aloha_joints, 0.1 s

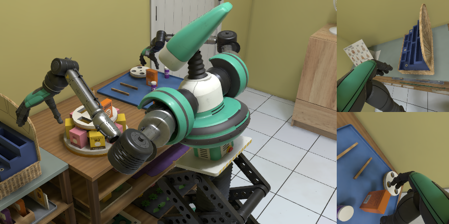R joints 120 64 -108 93 63 -62 29, 632 -394 899, 0 -32 -95, 100 2 -1, 75, tips 14 2 124, 24 92 125, 7 92 125, -10 40 66, -21 40 60. L joints 81 117 -35 121 91 -88 45, 360 490 1087, -1 0 -100, -81 -59 1, 96, tips 15 12 123, 21 -106 124, 4 -106 125, -13 -107 122, -28 -104 102. Torso joints 164. Base. Camera -585 1079 1753, 51 -69 -52, -80 -60 2
[1.406, 2.050, -0.606, 2.104, 1.591, -1.540, 0.778, 1.00, 0.015, 0.012, 0.123, 0.021, -0.106, 0.124, 0.004, -0.106, 0.125, -0.013, -0.107, 0.122, -0.028, -0.104, 0.102, 2.093, 1.125, -1.890, 1.623, 1.103, -1.080, 0.510, 0.79, 0.014, 0.002, 0.124, 0.024, 0.092, 0.125, 0.007, 0.092, 0.125, -0.010, 0.040, 0.066, -0.021, 0.040, 0.060, 0.164, 0.000, 0.000, 0.000]

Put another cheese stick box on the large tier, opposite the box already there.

[1.407, 2.050, -0.607, 2.103, 1.591, -1.540, 0.777, 1.00, 0.015, 0.012, 0.123, 0.021, -0.106, 0.124, 0.004, -0.106, 0.125, -0.013, -0.107, 0.122, -0.028, -0.104, 0.102, 2.062, 1.125, -1.900, 1.593, 1.067, -1.041, 0.500, 0.79, 0.015, 0.002, 0.124, 0.024, 0.092, 0.125, 0.007, 0.092, 0.125, -0.010, 0.040, 0.066, -0.022, 0.040, 0.059, 0.164, 0.000, 0.000, 0.000]
